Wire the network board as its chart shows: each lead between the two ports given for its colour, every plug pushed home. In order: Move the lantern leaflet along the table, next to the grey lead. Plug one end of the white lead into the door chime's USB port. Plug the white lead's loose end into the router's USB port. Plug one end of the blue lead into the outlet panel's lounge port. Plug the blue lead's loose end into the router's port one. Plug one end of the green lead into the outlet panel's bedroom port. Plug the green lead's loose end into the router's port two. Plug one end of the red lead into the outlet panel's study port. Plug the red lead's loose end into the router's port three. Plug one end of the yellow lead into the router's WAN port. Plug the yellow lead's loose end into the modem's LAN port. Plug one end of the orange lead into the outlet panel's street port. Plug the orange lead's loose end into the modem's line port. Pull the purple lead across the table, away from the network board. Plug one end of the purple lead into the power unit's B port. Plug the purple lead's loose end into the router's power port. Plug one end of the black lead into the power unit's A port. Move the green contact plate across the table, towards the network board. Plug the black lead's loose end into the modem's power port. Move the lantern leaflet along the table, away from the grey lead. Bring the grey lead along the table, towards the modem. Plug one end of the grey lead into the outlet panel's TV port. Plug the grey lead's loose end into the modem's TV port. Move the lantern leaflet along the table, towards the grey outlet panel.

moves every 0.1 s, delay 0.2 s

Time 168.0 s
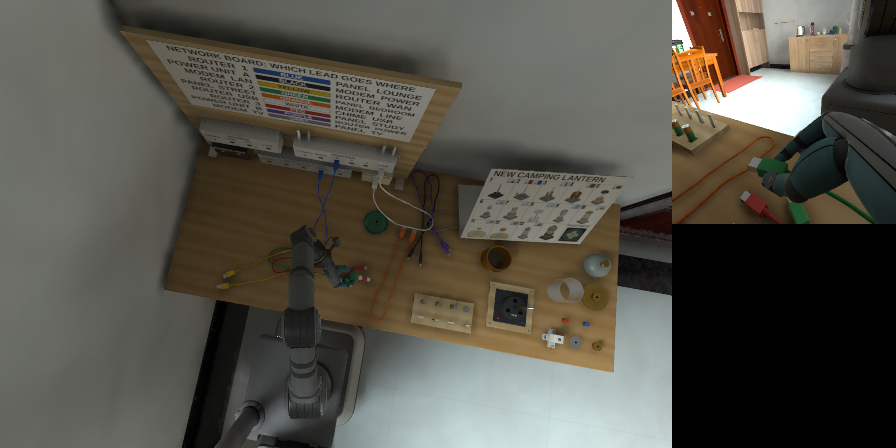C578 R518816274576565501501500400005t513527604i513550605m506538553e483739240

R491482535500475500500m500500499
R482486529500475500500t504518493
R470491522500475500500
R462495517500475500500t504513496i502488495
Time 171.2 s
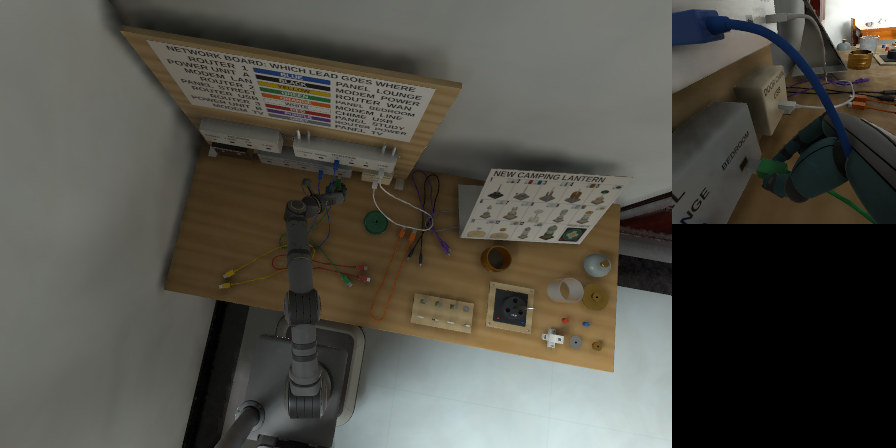C578 R508820350515564575596508474006t512526605i514549605m506538552e483755251

Rt500510497
hold
hold
hold
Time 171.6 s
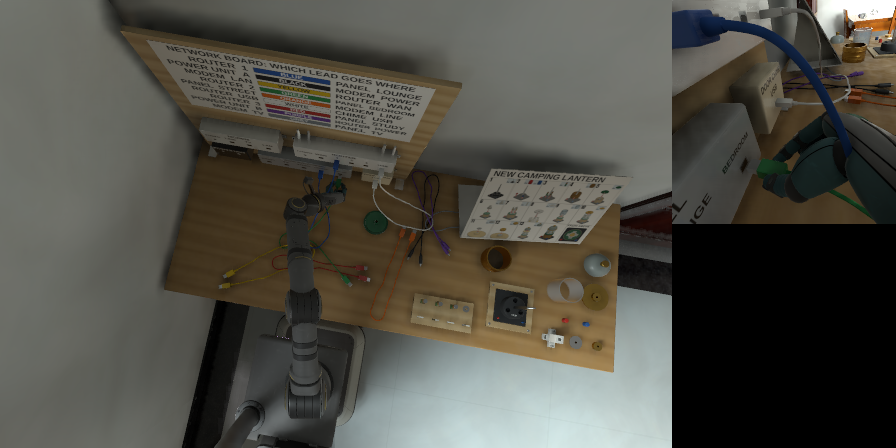C578 R508821351516564575595511471005t511526604i514549605m506538552e483756251

hold
R501499499
hold
hold
hold
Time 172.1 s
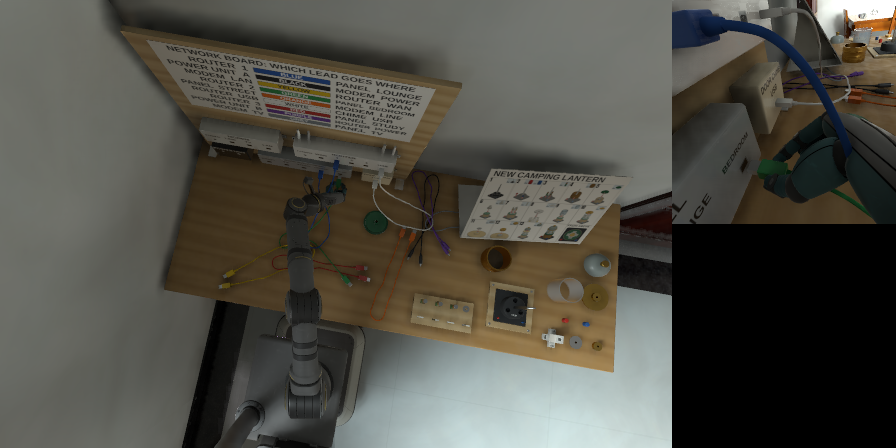C578 R508821351516564575595511471005t511526604i514549605m506538552e483756251

hold
R500499501
R500498502
R500498503
hold
R501499502t500509498
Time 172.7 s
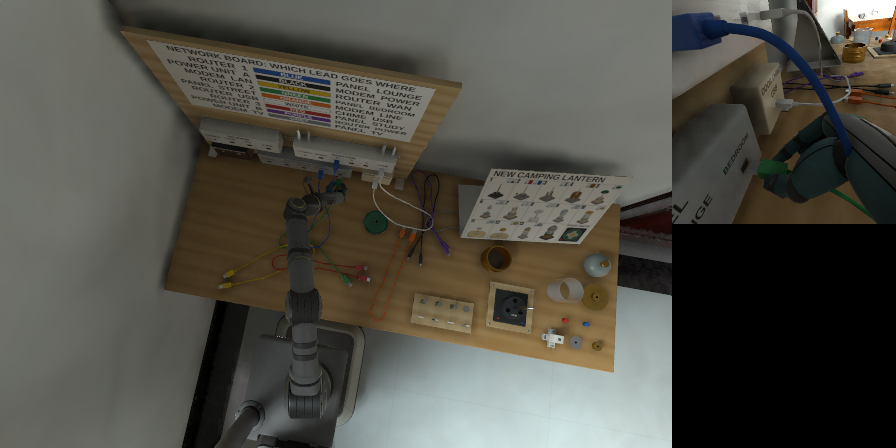C578 R508820351516564575595511471005t511526604i514549605m506538552e483756251

R501499503
R502499503
R502500503
R502500503
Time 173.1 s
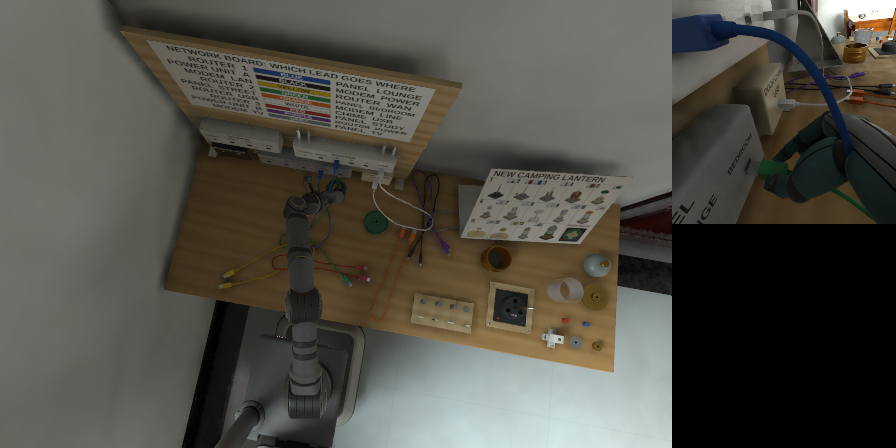C578 R508820352516564575595511471005t510526604i514549605m506538552e483757252

R502500503
hold
Rt502510497i501490497
Rt503512496i501488495
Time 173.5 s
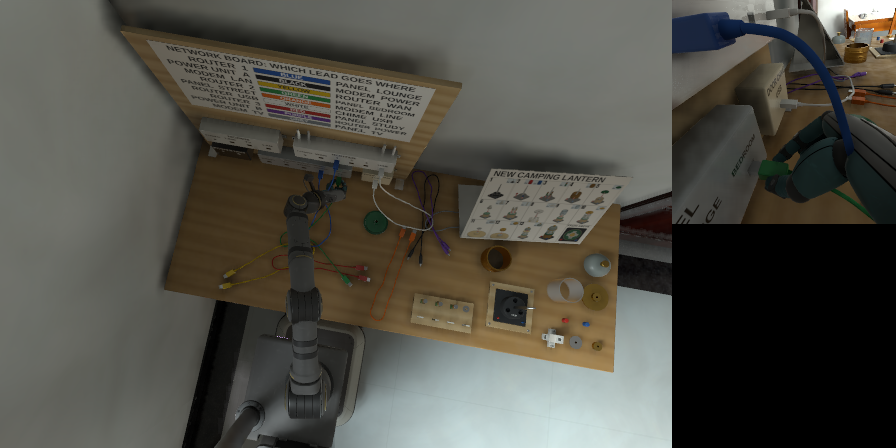C578 R508820353516564575595511471005t509526604i514549605m506538552e483758252

Rt503514495i502485494
Rt504516495i503483493
Rt504518494i503482493
R500500502t505523491i504478489
